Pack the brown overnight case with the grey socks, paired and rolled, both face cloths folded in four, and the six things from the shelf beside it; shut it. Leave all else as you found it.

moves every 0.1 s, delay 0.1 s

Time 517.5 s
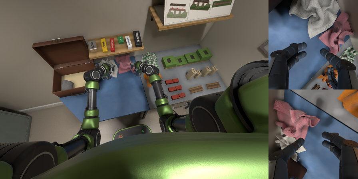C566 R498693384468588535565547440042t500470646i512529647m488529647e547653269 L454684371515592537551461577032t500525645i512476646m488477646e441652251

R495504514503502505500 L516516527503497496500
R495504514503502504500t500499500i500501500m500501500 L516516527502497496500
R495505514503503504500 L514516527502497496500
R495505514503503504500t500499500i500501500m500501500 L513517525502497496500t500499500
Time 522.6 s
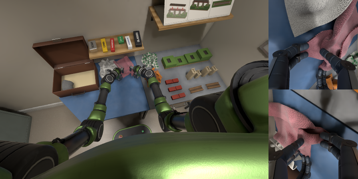C566 R495709387462585537562553442037t500469646i512523645m488523645e546653274 L470710382521588542540453578025t500524645i512482645m488482645e444650262

R503508479497496497500i500510503m500510503 L504510475496501501500i500487503m500486504
R503509479497496496500t500501500i500511503m500511503 L504511475496502501500t500501500i500485504m500484504
R504509479496496496500i500513503m500513503 L502511474495502502500i500484504m500483504
R504509479496496496500i500514503m500515503 L501512474495502502500i500482504m500481504
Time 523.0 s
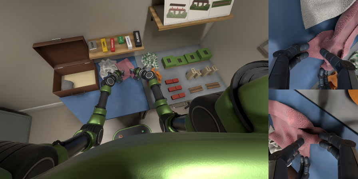C566 R494712378464587533566549443034t500470646i512521645m488521645e544655268 L468713373520590540542456579025t500525645i512483645m488483645e441653254

R505510479496496496500i500516504m500516504 L500512473495502502500i500481504m500480504
R505510478496496496500t500501500i500517504m500518504 L499513473495502502500i500479504m500478504
R505510477495496496500i500518504m500519504 L498513472i500477504m500476504
R505511477495496496500i500519504m500520504 L496514472495502502500t500501500i500476504m500475504
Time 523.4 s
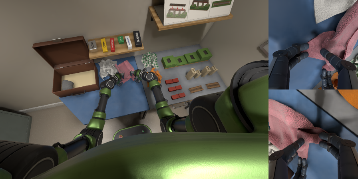C566 R495713372467590528571544445034t500471646i512522645m488521645e545656264 L468713366519592536544460580026t500525646i512482645m488482645e441655249

R505511477495496496500i500520504m500521503 L495514471495502502500i500475504m500474504
R505511477496496496500t500501500i500520504m500521503 L494515471495502502500i500474504m500473504
R505511477496496495500i500521503m500522503 L493515471495501502500i500473504m500472504
R505511477496496495500i500522503m500522503 L492515471494501502500i500472504m500471504
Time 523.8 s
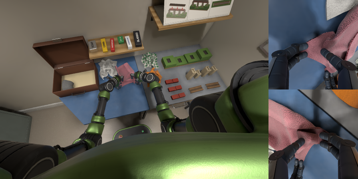C566 R497713366470592524575538446034t500471646i512523646m488523646e546656261 L466713359517593532547463580030t500526646i512480645m488480645e440655243

R505510477495496496500i500522503m500523503 L491515470494502502500i500471504m500470504
R505510477495496496500t500501500 L491515471495502502500i500471503m500470504
R505510479496496497500i500521503 L491515472495502501500i500471503m500470504
R505510481496497497500m500520503 L491515475495502501500t500501500i500471503m500469503
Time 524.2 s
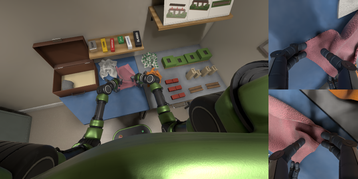C566 R499712360474595519580532448038t500472646i512527646m488527646e546656257 L464713351516595528548468581033t500526646i512476646m488477645e439656237

R504509483496497498500 L492514478496501501500i500472503m500469503
R503509487497498498500i500518503m500518503 L494514482497501501500i500472503m500469503
Ri500517503m500517503
Rt500501500i500509502m500510502
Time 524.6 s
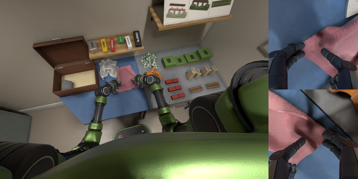C566 R500712356477596515582528450040t500473646i512530647m488530647e547656255 L461712347515596525550471582038t500527646i512471647m488472647e439656233

Rt500505499i500498500m500498500 Li500477502m500473502
Rt500508498i500493498m500493498
Rt500508498i500493499m500494499 Li500478502m500474502
Rt500504499i500497500 Li500479502m500475502
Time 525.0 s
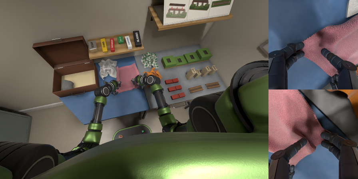C566 R502712353478596514583527450029t500478644i512524645m488524645e549655253 L462712344514596525550471582039t500527646i512471647m488472647e440655230

Rt500501500 Li500480502
Lm500476502
Rt500499501 Li500481502
R499504500t500499501m500503502 L499514493i500482503
R499503500t500499501 L499512492m500477503
R499502500 L498511492i500483503
R499501499 L498509492i500484502m500478502
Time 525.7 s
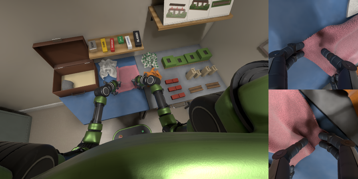C566 R502713352477596514582527450024t500479645i512520645m488520645e549655252 L462711344514596524550472582039t500527646i512471647m488471647e440655230

Lm500480502
Li500487502m500482502
Li500488502
Rm500502501 Li500489501m500484501
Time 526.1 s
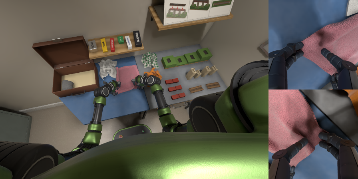C566 R502712352477596514582527450025t500479645i512521645m488521646e549655252 L462711342514596524550472582041t500527646i512469648m488469648e440655229

Ri500502501 Li500491501m500485501
Li500492501m500486501
L500510495i500492501m500487501
L500508495i500493501m500488501
L500507495i500494501m500489501
L499506495i500494501
L499505495i500495501m500490502
Li500496501m500491502
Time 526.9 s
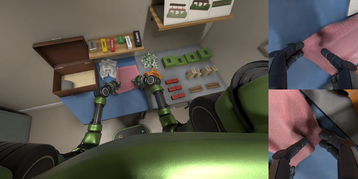C566 R503711357477596514582527450025t500479645i512521645m488521646e550653256 L463709347515596524550472582040t500527646i512470648m488470647e441653234

Lm500492502
Li500497500m500493501
Li500498500m500494501
Lm500495501
Li500499500m500495501
L497505496m500496501
L494505495i500499500
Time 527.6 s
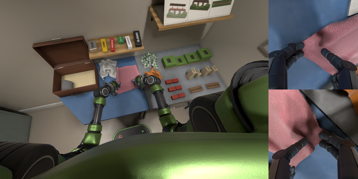C566 R503711357477596514582527450025t500479645i512521645m488521646e550653256 L463710347515596524550472582039t500527646i512471647m488471647e441653233

L490504494i500499501m500496501
L489504494i500499501
L488503494i500499501m500495501
L489503495
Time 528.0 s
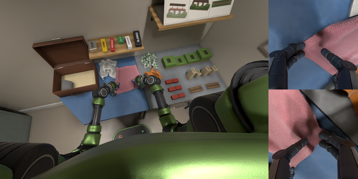C566 R506711354477596514582527450025t500479645i512521645m488521646e553654254 L463711343515596524550472582037t500527646i512474647m488473647e444654229

Rt500494500i500506501m500506501 L488503495499500501500
Ri500507501m500507501 L489503495
Ri500508502m500508502 Lm500495502
Ri500508502m500508502
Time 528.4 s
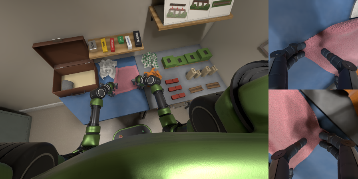C566 R503711357477596514582527450030t500475645i512522645m488522645e550653256 L457710344515596523550473582036t500527646i512475647m488473647e441653231

Ri500509502m500509502 Li500497501
R500500499i500509502 L500500499m500495501
Ri500509502m500509502
Rm500509502
